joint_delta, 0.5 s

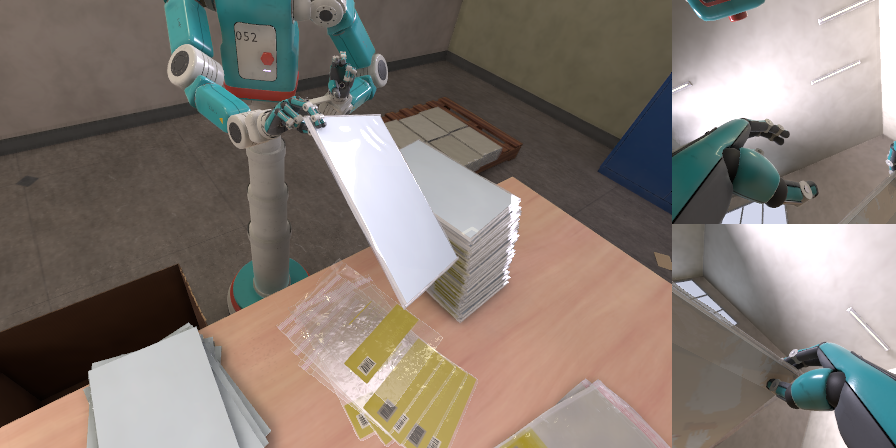R joints 58 -9 -57 46 34 32 8, 461 152 1243, 66 75 -9, 6 6 100, 3, tips 11 28 82, 15 40 82, 4 43 83, -7 29 37, -14 28 34. L joints -24 36 -10 129 47 57 -37, 268 184 1236, 95 3 31, 31 1 -95, 47, tips 10 -2 82, 16 -59 83, 4 -59 83, -6 -26 44, -14 -26 39. Torso joints 545. Camera 933 151 1531, -70 7 -71, 0 100 10

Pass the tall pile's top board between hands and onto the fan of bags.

R501493493504557496438497t504512495i499494498m500493497r500500500l500500500 L500500499499499501500499t500500500i500500500m500500500r500500500l500500500
